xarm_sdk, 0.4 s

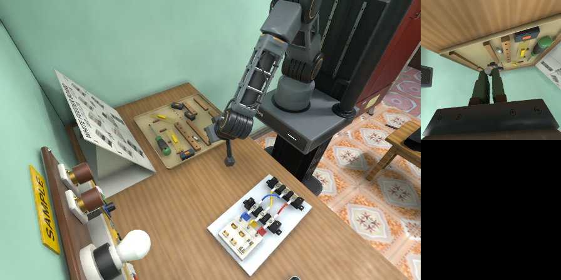R 448 -9 921, -11 -64 -76, 99 -16 0, 9. Base. Camera 796 447 1484, -41 -56 -72, -81 58 0
arm.set_servo_cartesian([447.7, -8.9, 921.4, 180.0, 40.1, 80.5])
arm.set_gripper_position(80)
base.move(0.0, 0.0, 0.0)

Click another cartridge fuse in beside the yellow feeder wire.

arm.set_servo_cartesian([478.9, 53.7, 922.0, 179.9, 39.9, 106.5])
arm.set_gripper_position(55)
